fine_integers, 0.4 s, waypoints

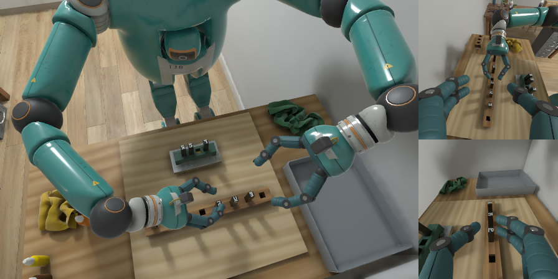R 615 -92 986, 6 85 -53, 100 -7 -1, 26, tips 0 -22 145, 12 21 147, -12 21 147. L 643 8 1121, 0 -76 -65, -100 0 0, 65, tips 0 42 145, 12 -40 147, -12 -41 146. Base. Camera 722 -161 1551, -42 18 -89, 36 93 3
61495,-9245,98611,-16772,-15471,-9213,2615,0,-2212,14539,1151,2100,14658,-1152,2127,14653,64258,829,112072,17025,-17075,7892,6535,0,4190,14532,1151,-4049,14655,-1152,-4060,14642,0,0,0

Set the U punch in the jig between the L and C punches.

62000,-9358,98428,-16863,-15417,-9282,2600,0,-2222,14535,1151,2090,14653,-1151,2063,14644,64224,828,112068,17020,-17073,7892,6544,0,4170,14532,1152,-4084,14658,-1151,-4095,14645,-3,-3,0
